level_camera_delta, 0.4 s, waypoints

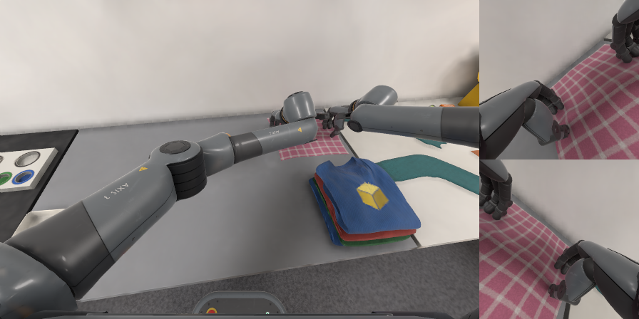R 351 497 567, 1 100 1, -14 -1 99, 32, tips 17 24 123, 26 72 125, 6 72 125, -15 72 121. L 163 497 548, 0 100 2, 13 2 -99, 32, tips 17 -24 123, 26 -73 125, 6 -73 124, -15 -72 121. Base. Head 0 50. Camera 1293, 0 76 64, 100 0 0

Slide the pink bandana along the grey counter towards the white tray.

R502505500499500500474t501522494i499486497m500493498r500494500 L500505500500500500474t502478494i499513497m500507498r500506500 B500500500 E500500
